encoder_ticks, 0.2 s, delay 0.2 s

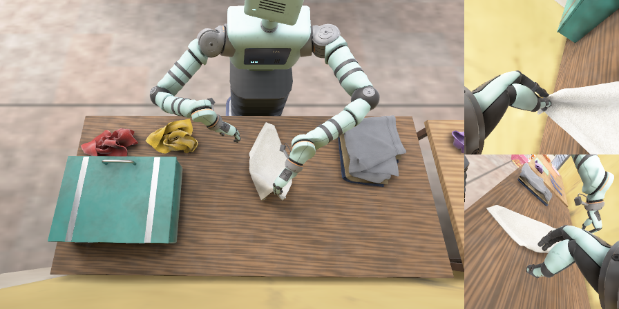R joints 53 57 -19 120 118 -101 22, 454 -156 172, 0 0 -100, 34 94 0, 43, tips 13 11 104, 18 67 105, 4 68 105. L joints 100 46 -82 84 64 -44 49, 690 34 183, 41 0 -91, -70 65 -31, 0, tips 14 -34 105, 18 -46 107, 4 -29 101. Torso joints 180. Base. Camera 872 -132 1135, -33 -1 -94, -1 100 -1
2652,2693,1835,3416,3395,894,2303,43,13,11,104,18,67,105,4,68,105,3185,2572,1114,3002,2775,1545,2600,0,14,-34,105,18,-46,107,4,-29,101,180,0,0,2048

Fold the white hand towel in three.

2651,2693,1835,3418,3394,894,2303,44,13,11,104,18,68,105,4,68,105,3181,2569,1115,2998,2764,1546,2605,0,18,-69,85,15,-20,93,4,-27,99,180,0,0,2048
